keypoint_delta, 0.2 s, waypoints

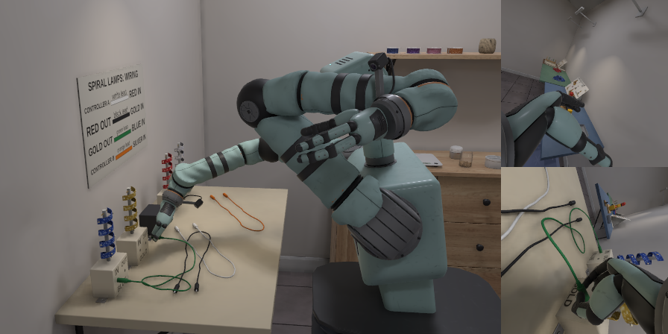R -284 605 1295, -45 89 5, -12 0 -99, 3, tips 15 27 91, 15 48 91, 5 37 56. L 76 150 638, -94 30 16, 15 -4 99, 81, tips 13 10 103, 18 -89 104, 3 -89 105. Base. Camera 659, 0 28 96, 100 0 0

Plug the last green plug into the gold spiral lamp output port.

R497513500502501495503501504t501503499i501496498m500500500 L500500500t500500500
